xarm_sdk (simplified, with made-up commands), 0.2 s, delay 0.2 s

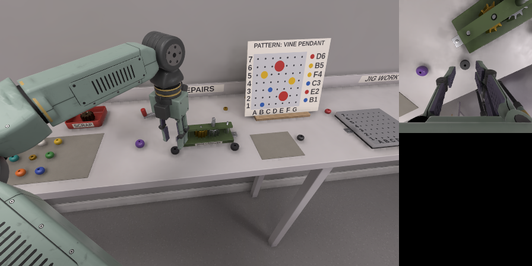R 655 72 63, 0 0 -100, -40 -92 0, 42. Camera 240 0 441, 76 0 -66, -1 -100 0
arm.set_servo_cartesian([654.9, 72.1, 63.4, 179.8, -0.1, -23.5])
arm.set_gripper_position(301)

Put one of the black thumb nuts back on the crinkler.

arm.set_servo_cartesian([653.9, 73.1, 60.0, 179.8, 0.0, -22.8])
